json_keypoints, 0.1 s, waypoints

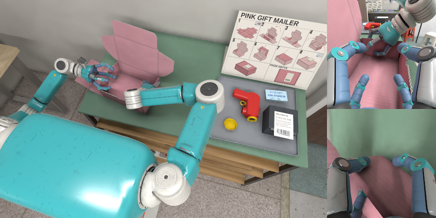R 468 -77 869, 69 -12 -71, -56 54 -63, 41, tips 0 -33 123, 32 0 123, 0 22 120, -32 0 123. L 425 114 945, 3 -99 -10, -70 -10 71, 70, tips 0 42 123, 42 0 123, 0 -42 123, -41 0 123. Base. Camera -16 -289 1723, 42 15 -90, 29 -96 -2
{"right": {"points": [384.7, -62.9, 954.3, 485.0, -93.4, 888.4, 451.1, -60.8, 849.8], "thumb": [0.0, -32.6, 123.0], "index": [32.3, 0.0, 123.0], "middle": [0.0, 21.6, 120.0], "ring": [-32.3, 0.0, 123.2]}, "left": {"points": [420.8, 233.8, 957.3, 393.2, 110.1, 977.1, 456.3, 118.8, 913.0], "thumb": [0.0, 42.1, 123.1], "index": [41.6, 0.0, 123.4], "middle": [0.0, -41.6, 123.2], "ring": [-41.0, 0.0, 123.4]}, "base": [0.0, 0.0, 0.000]}

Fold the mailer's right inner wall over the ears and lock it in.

{"right": {"points": [384.6, -61.3, 953.5, 487.0, -95.1, 890.7, 449.2, -58.9, 846.8], "thumb": [0.0, -32.2, 123.0], "index": [32.4, 0.0, 122.9], "middle": [0.0, 29.7, 122.2], "ring": [-32.5, 0.0, 123.2]}, "left": {"points": [421.2, 233.7, 956.3, 393.0, 110.1, 977.2, 456.7, 118.5, 912.0], "thumb": [0.0, 41.5, 123.4], "index": [41.5, 0.0, 123.5], "middle": [0.0, -42.2, 123.1], "ring": [-42.1, 0.0, 123.4]}, "base": [0.1, 0.0, 0.001]}
